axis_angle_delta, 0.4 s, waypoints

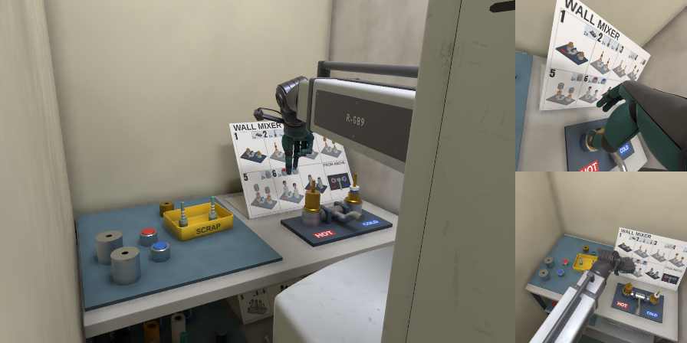R 673 -111 177, 1 0 -100, 80 -60 1, 48, tips 15 16 122, 24 79 123, 6 79 123, -9 31 78, -18 32 69. Base. Camera -147 353 433, 88 -39 -28, -40 -92 2

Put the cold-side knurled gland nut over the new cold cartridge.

position: 7.3 12.3 -3.4; rotation: 0.03 0.00 1.00 10.6; gripper: 4.7; thumb: 0.0 0.0 0.0; index: 0.0 0.0 0.0; middle: 0.0 0.0 0.0; ring: 0.0 -0.1 -0.1; little: 0.0 0.0 0.2
